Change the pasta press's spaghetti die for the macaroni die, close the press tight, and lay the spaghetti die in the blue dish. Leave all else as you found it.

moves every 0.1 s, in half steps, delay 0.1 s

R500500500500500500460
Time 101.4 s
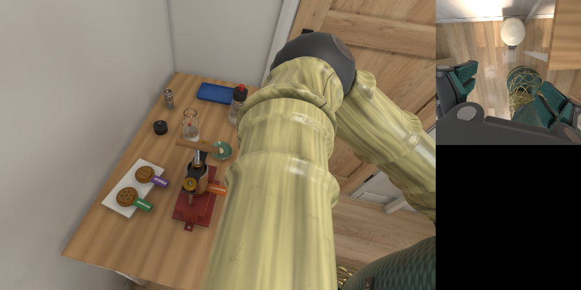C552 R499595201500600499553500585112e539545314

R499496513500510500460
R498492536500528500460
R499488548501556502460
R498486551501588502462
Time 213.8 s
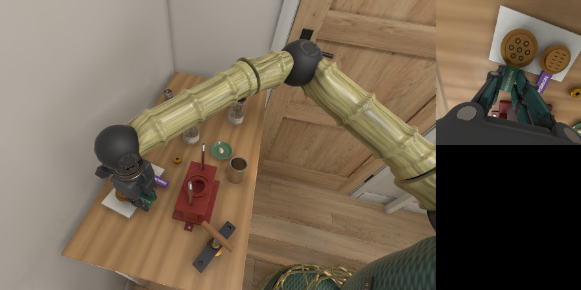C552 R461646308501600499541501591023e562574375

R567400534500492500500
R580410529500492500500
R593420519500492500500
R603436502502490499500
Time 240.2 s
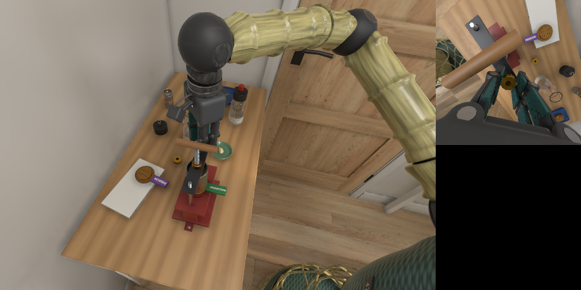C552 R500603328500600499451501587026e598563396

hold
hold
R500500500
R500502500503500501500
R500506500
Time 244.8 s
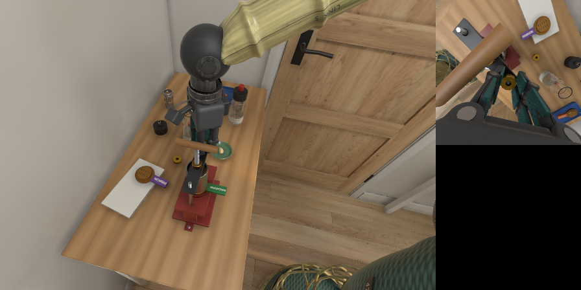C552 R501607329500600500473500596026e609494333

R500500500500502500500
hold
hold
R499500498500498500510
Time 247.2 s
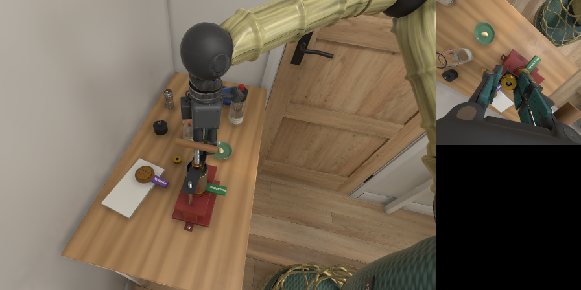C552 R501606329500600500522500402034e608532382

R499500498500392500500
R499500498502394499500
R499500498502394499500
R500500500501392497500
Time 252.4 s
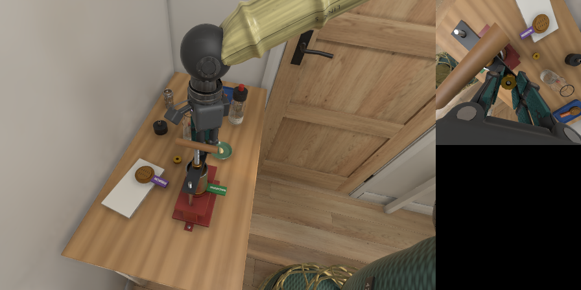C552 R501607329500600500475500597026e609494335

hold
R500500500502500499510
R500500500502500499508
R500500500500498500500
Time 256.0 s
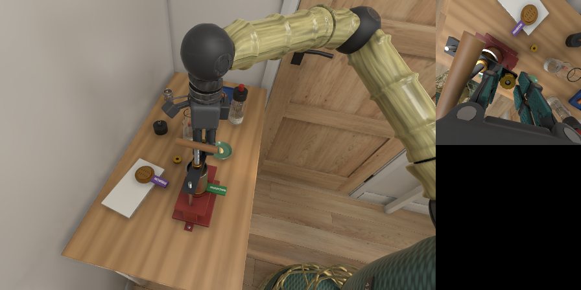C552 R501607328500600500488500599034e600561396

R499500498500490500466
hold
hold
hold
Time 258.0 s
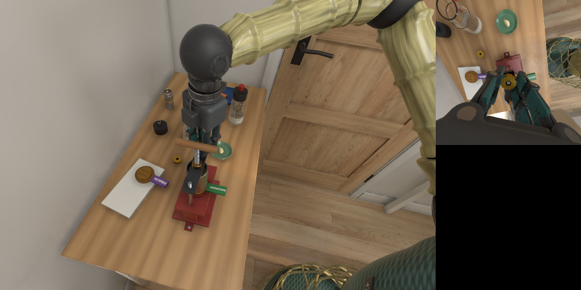C552 R501607328500600500563500423026e606540387

R501500502500608500500
R501500502500608500500
R501500502500608500500
R501500502500612500500
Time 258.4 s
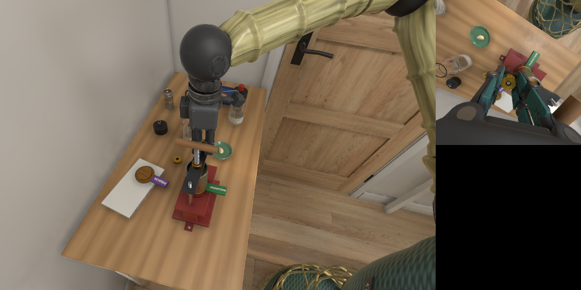C552 R501607328500600500487500401026e608531381

R501500502500614500500
R501500502500616500500e508452457
R500500500500614500500
R500500500500612500500
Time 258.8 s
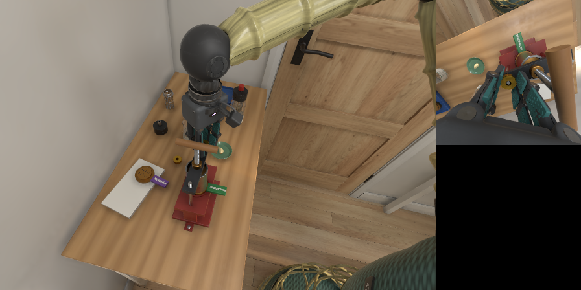C552 R501607328500600500416500445026e610520373

R500500500500612500500
R500500500502616499500
R500500500502620499500
R500500500500618500500
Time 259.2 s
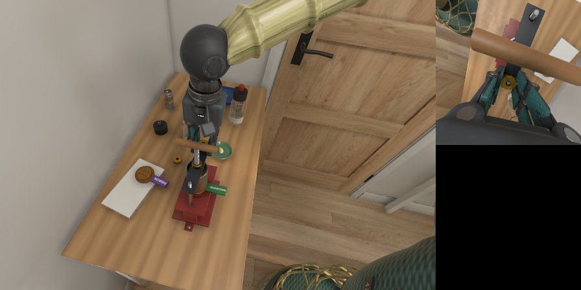C552 R501607328500600499404500529026e610509360

R500500500500614500500
R500500500502606499500
R500500500502600499500
R500500500502570499500e490468426
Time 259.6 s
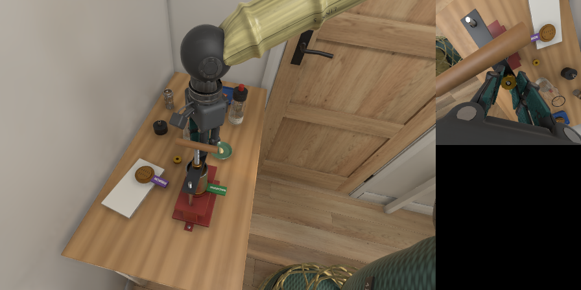C552 R501607329500600500458500591026e610498343

R500500500502530499500
hold
hold
R500500500502500499510
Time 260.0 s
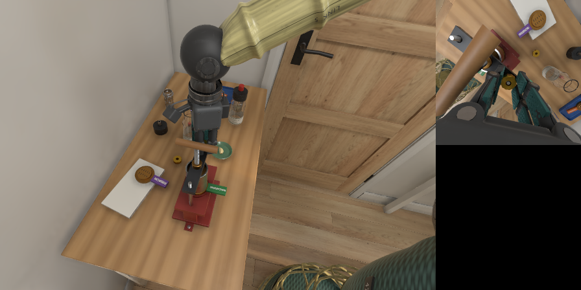C552 R501607329500600500479500598026e609494333

R500500500502500499508
hold
hold
R500500500500488500500
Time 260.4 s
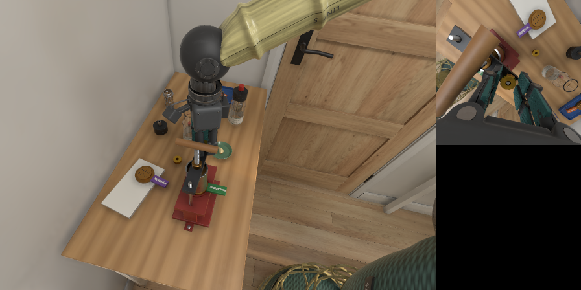C552 R501607329500600500479500598034e608494333

R500500500500444500500
R501500502500402500500
R502500504500386500500
R500500500500384500500
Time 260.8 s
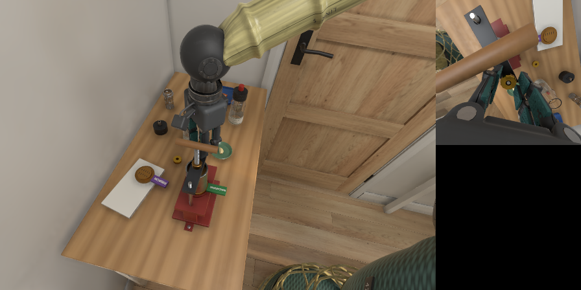C552 R501607329500600500443500582034e610498343

R499500498502382499500
R500500500502382499500
R500500500500382500500
R500500500499384498500
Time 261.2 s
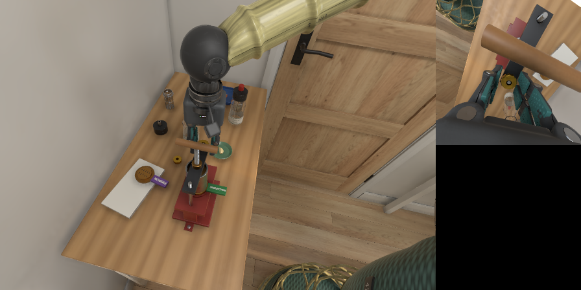C552 R501607329500600501400500497034e611509361

R499500498499384498500
R499500498500388500500
R500500500500388500500
R500500500500388500500
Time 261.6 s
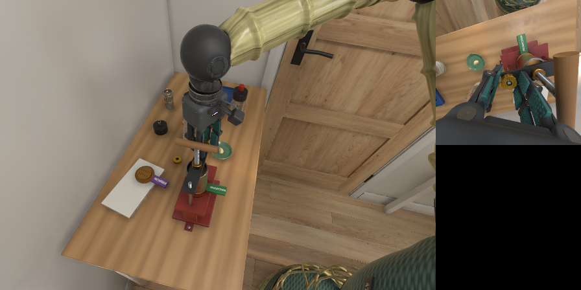C552 R501607329500600500430500429034e610521374

R499502498502390499500
R499500498502392499500
R499500498499392498500
R500500500499394498500
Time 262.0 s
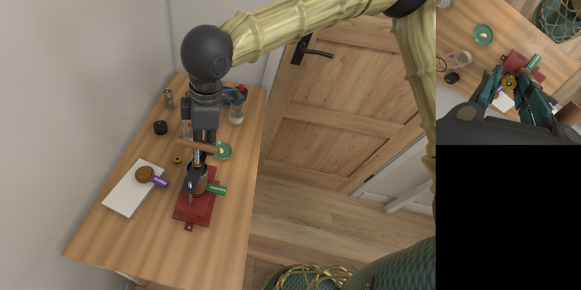C552 R501607328500600500517501401034e608532382

R500500500502394499500
R501500497502394499500
R501500497499394498500
R500502500499394498500
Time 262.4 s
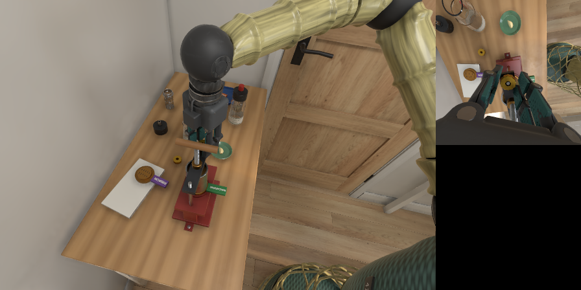C552 R501607328500600501583500444034e606541388

R498500501500392500500
R499500498500394500500
R499500498502394499500
R500500500502394499500
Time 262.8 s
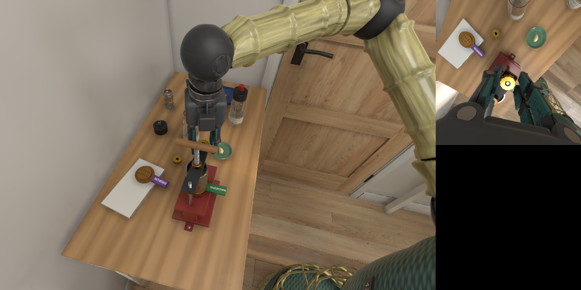C552 R501607328500600500598500521034e604549392

R500500500501394497500
R501500497499394498500
R499500498500396500500e490536513
R500500500500398500500
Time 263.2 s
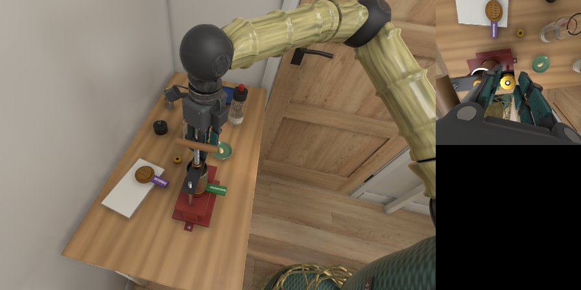C552 R501607328500600500553500585034e602555394

R500500500502398499500
R499500498502408499500
R501500497500446500500
R499500498500482500466
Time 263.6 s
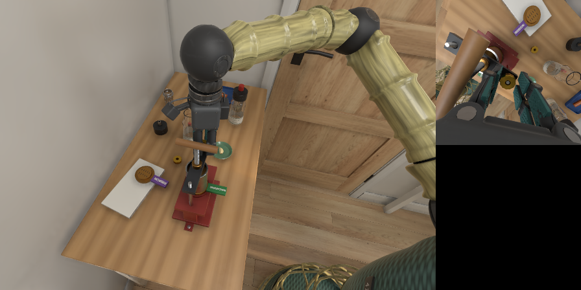C552 R501607328500600500486500599034e600562396

hold
hold
hold
R501500502500510500500
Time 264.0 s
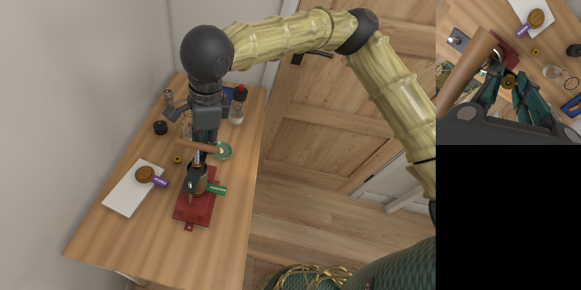C552 R501607328500600500482500598026e599563396

R501500502500548500500
R501500502500588500500e507480495
R501500502500604500500
R501500502500606500500
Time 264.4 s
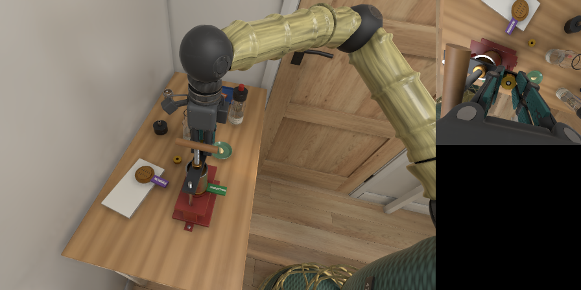C552 R501607328500600500526500597026e600560396

R501500502501608502500
R501500502501606502500
R501500502501606502500
R501500502500608500500e511472489
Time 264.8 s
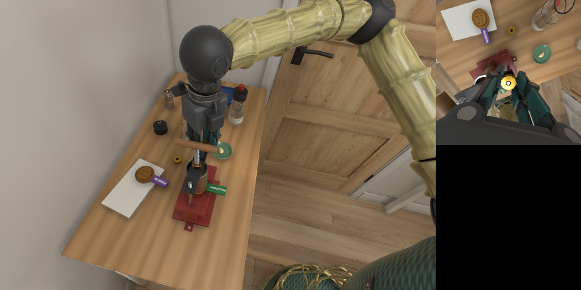C552 R501607328500600500587500550026e602553393

R501500502501608502500
R501500502501606502500
R501500502501606502500
R501500502501606502500
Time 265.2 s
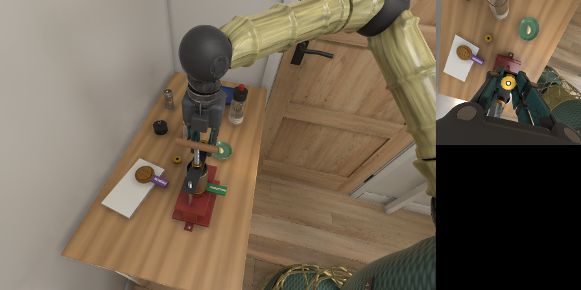C552 R501607328500600500596500473026e604546390

R501500502501606502500
R501500502501608502500
R501500502501610502500
R501500502501612502500e511458476
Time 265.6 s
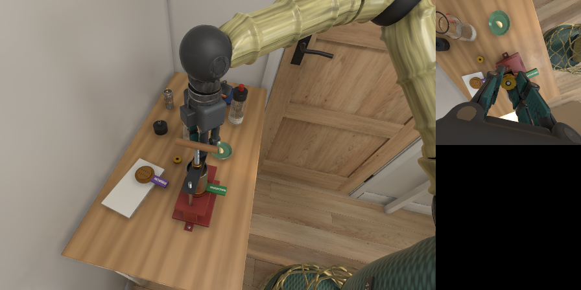C552 R501607328500600500547500412026e606538386

R501500502500612500500
R501500502500612500500
R501500502500612500500
R501500502500610500500
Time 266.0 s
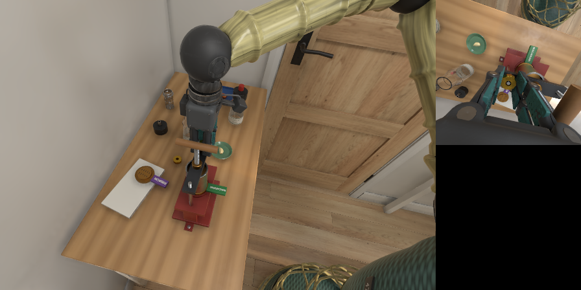C552 R501607328500600500477500403026e608528380

R501500502500612500500
R501500502500612500500
R501500502500614500500
R501500502500616500500
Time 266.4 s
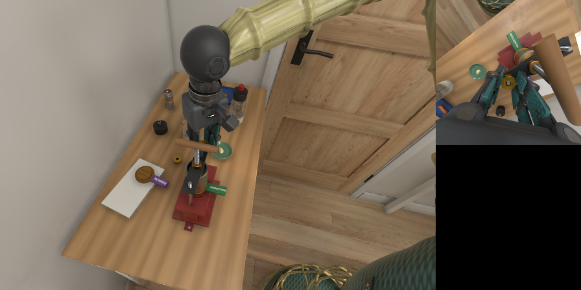C552 R501607328500600500408500462026e610518370

R500500500502616499500
R500500500502616499500
R500500500500616500500
R500500500500614500500
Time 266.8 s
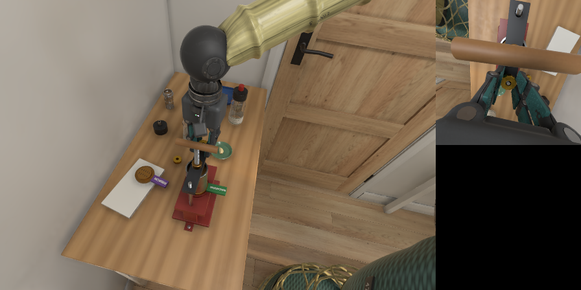C552 R501607328500600500412500547026e610506356

R500500500500614500500
R500500500502590499500
R500500500502544499500
hold
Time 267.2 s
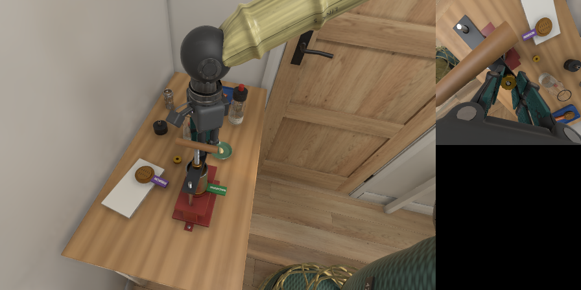C552 R501607329500600500465500594026e609496339

hold
R500500500500500500510
R500500500500500500509
hold
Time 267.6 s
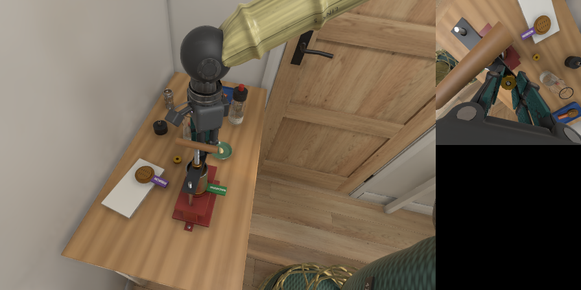C552 R501608329500600500466500594029e609496338

hold
hold
hold
R500480500500498500503
R501460502500492500500
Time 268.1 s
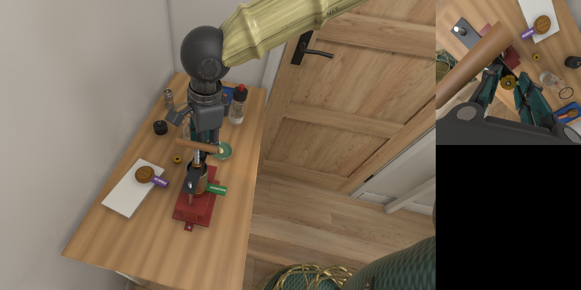C552 R501608329500600500466500594035e609495338

R496456511502464499500
R490466522502430499500
R481482532500408500500
R480492535499394498500
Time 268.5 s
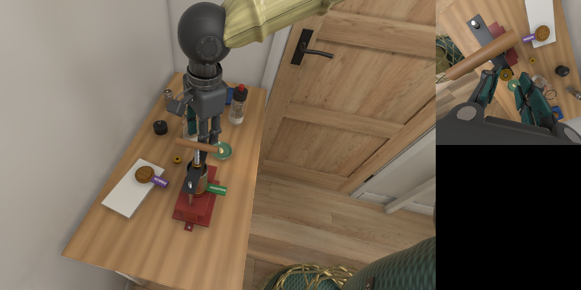C552 R500599331500600501441499581038e612498344

R479500533500388500500
R477512532500388500500
R478522529502390499500
R479528527502392499500
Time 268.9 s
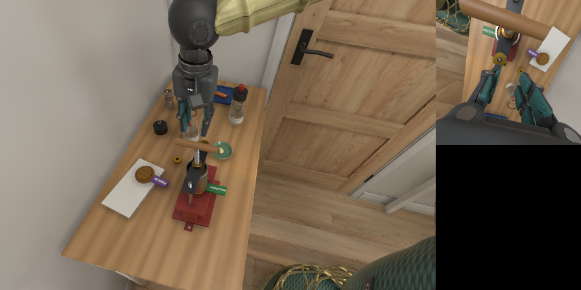C552 R495599338500600500401500512038e610511363

R479532522500394500500
R480538519500394500500
R479544518500392500500
R478550514500392500500
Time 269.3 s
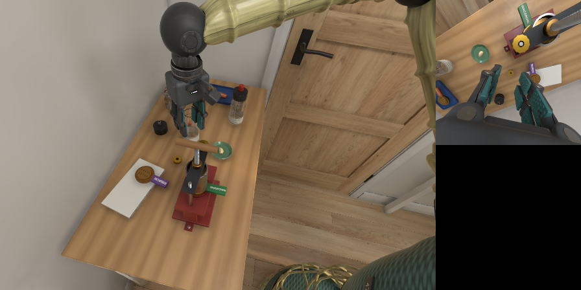C552 R490606343500600500423500436038e605525375

R477558512500394500500
R475566513502394499500
R471582514502394499500
R467600514500394500500
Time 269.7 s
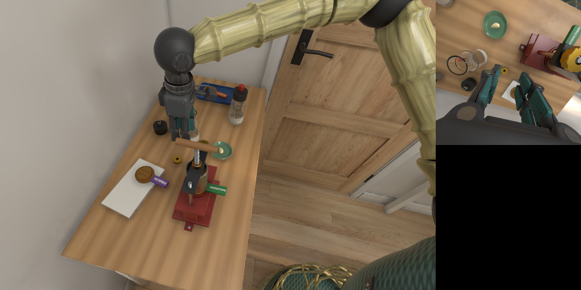C552 R485619347500600500494500400038e598540383

R471608513500412500500
R480604509501440502500
R490580502501468502500
R498554501
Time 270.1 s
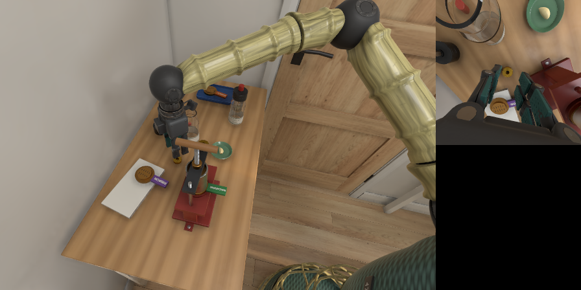C552 R479641349500600500555500417038e590556388

R500530500500498500500
hold
hold
hold
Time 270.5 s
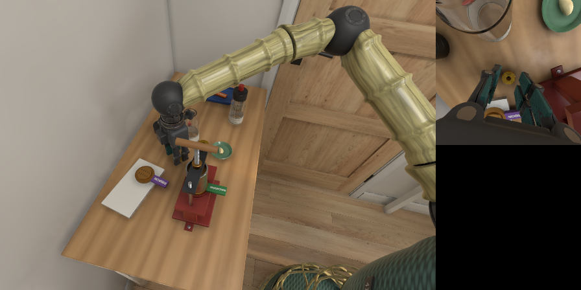C552 R479649349500600500560500420038e588560389

hold
R499508498
R499516498
R498522496498500501500
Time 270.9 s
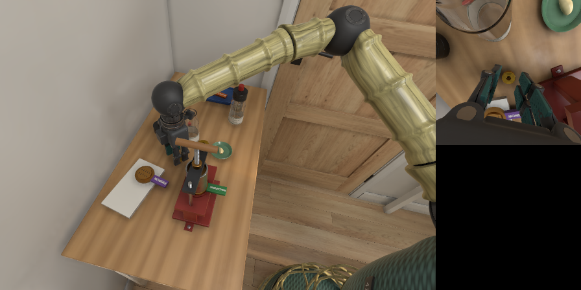C552 R479649349500600500560500420038e588560389

R500524496
R501520497
R500512500
hold
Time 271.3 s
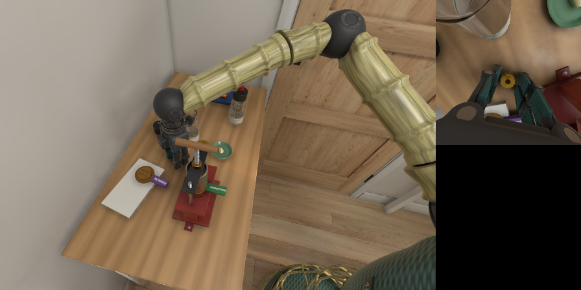C552 R479655349500600499560500420038e587562390

R500500500
R500500500500500500462
hold
hold
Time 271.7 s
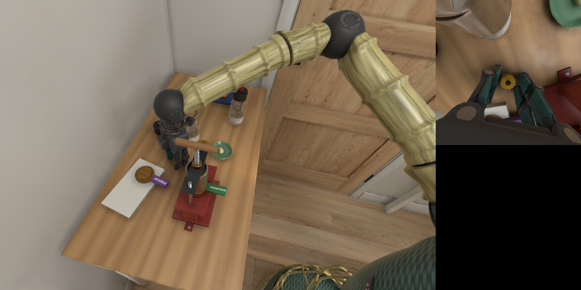C552 R479655349500600499560500420038e587562390

hold
hold
hold
R497482493500496500500
R494462485500490500500
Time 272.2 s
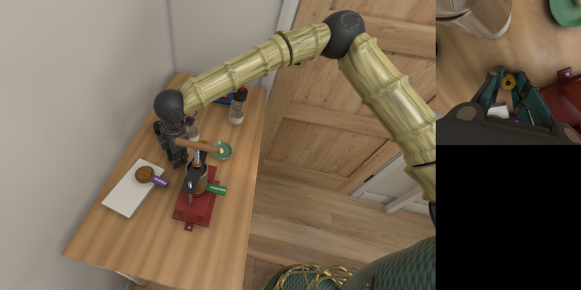C552 R479655349500600499560500420026e587562390

R486440462502476499500
R480424439502460499500
R475412426500446500500
R474406420500438500500
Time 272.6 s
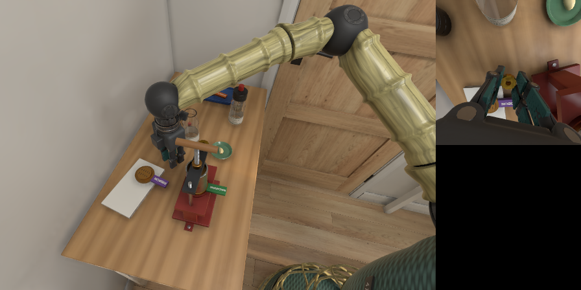C552 R476643341500600500573500432026e585558386

R478406418500430500500
R480408417500420500500
R486410421500408500500
R494412424500398500500
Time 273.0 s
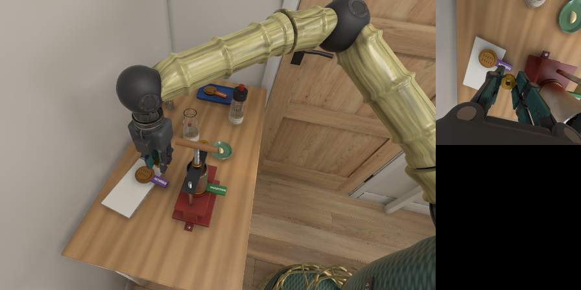C552 R471623324500600500598500479026e578552378

R508420433500392500500
R522432445502390499500
R536440456502390499500
R544446461499390498500
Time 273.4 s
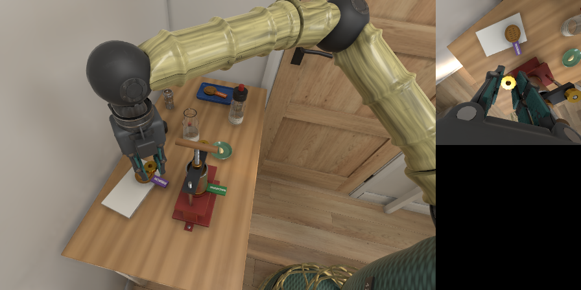C552 R472605309499600500583500556026e575550374

R553456466499390498500
R556468474501390497500
R556484483501390497500
R554502490499392498500
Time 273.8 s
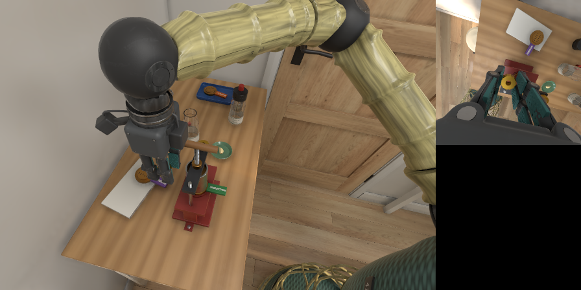C552 R483595302499600500514500599026e577551377

R547518497499404498500
R536528502499420498500
R520532500500452500500
R506532499500480500500
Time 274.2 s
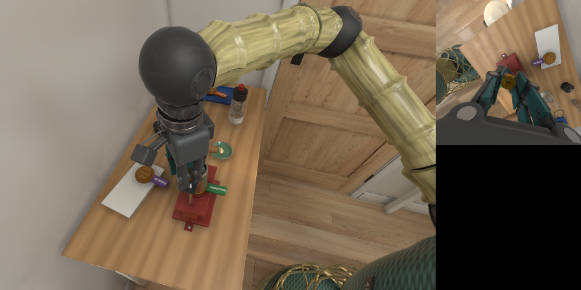C552 R493597301500600500445500583026e579559383

R502520499
hold
hold
hold
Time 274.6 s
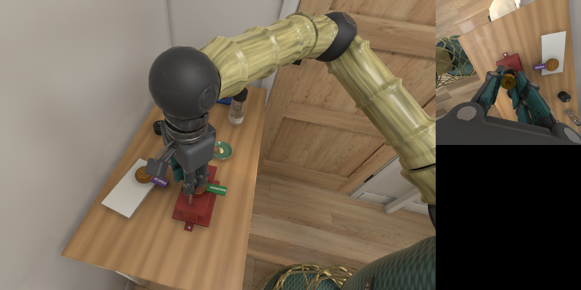C552 R494602301500600499437500578026e580562385

R500504500
R500508500
R500508500501500497500
R499510498
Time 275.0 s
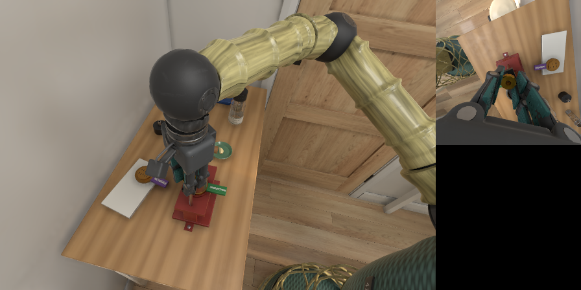C552 R495603301500600500437500578026e580562385

R499512498500500500500
R500512500
R500508500
R499506498
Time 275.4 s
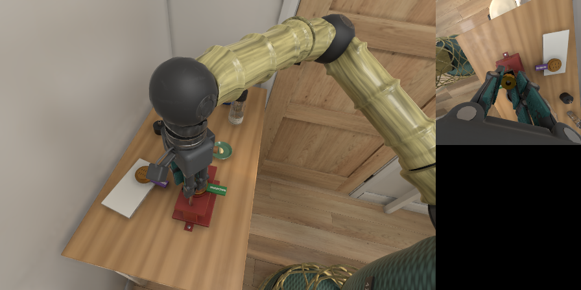C552 R494606301500600500437501578026e579563385

hold
hold
R500504500500544500500e504494500
R500504500500590500500
R500504500500606500500
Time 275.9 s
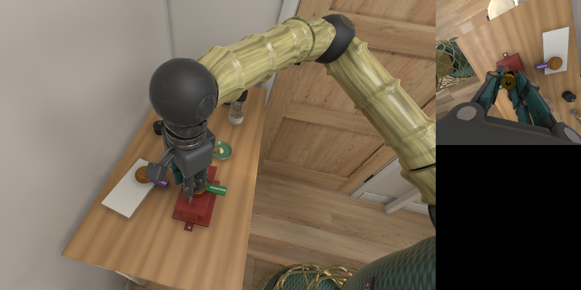C552 R494606301500600499448501585026e579563385

R500504500500608500500
R500504500500608500500
R500504500500608500500
R500504500500606500500e511466489
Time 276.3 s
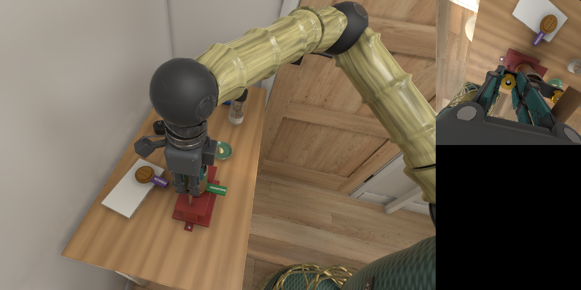C552 R494606301500600499526501597026e583555383

R500504500500608500500
R500504500500606500500
R500504500500608500500
R500502500500608500500
